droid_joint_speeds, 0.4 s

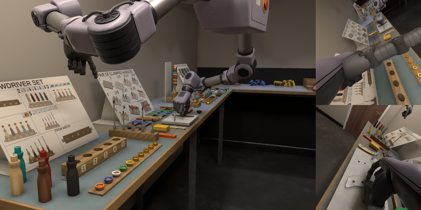R joints -2 35 72 -106 79 73, 363 -340 871, 4 -1 -100, 7 100 -1, 10, tips 15 28 109, 22 60 111, 5 45 63, -12 42 56, -28 40 52. L joints 7 56 108 -103 86 137, 390 329 1117, -8 15 -99, -49 85 17, 75, tips 122 -2 33, 30 -143 97, 5 -41 64, -11 -38 59, -27 -36 55. Torso joints 763. Base. Camera -302 959 1196, 53 -83 -18, -84 -54 0

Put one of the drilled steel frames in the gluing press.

[0.00, 0.00, 0.00, 0.00, 0.00, 0.00, 0.92, -0.007, -0.042, 0.018, 0.003, 0.036, 0.023, 0.000, 0.000, 0.000, 0.000, 0.000, 0.000, 0.000, 0.000, 0.000, 0.00, 0.00, 0.00, 0.00, 0.00, 0.00, 0.23, 0.000, 0.000, 0.000, 0.000, 0.000, 0.000, 0.000, 0.000, 0.000, 0.000, 0.000, 0.000, 0.000, 0.000, 0.000, 0.000, 0.000, 0.000, 0.000]
